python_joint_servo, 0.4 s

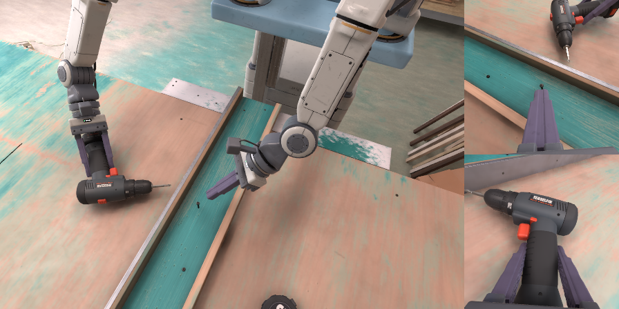R joints 35 74 74 77 47 33, 840 -362 33, 58 46 -67, 70 -70 13, 43. L joints -14 58 97 104 28 39, 811 -57 87, 36 -56 -74, -84 -55 1, 0. Torso joints 770. Camera 1069 71 659, -54 -19 -82, -38 92 4
right.servo_j([0.606, 1.296, 1.296, 1.346, 0.820, 0.578])
right.gripper.move(0.043)
left.servo_j([-0.236, 1.006, 1.690, 1.820, 0.494, 0.684])
left.gripper.move(0.000)
torso.move(0.770)

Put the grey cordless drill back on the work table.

right.servo_j([0.612, 1.305, 1.283, 1.339, 0.837, 0.591])
right.gripper.move(0.033)
left.servo_j([-0.247, 1.032, 1.664, 1.846, 0.489, 0.665])
left.gripper.move(0.026)
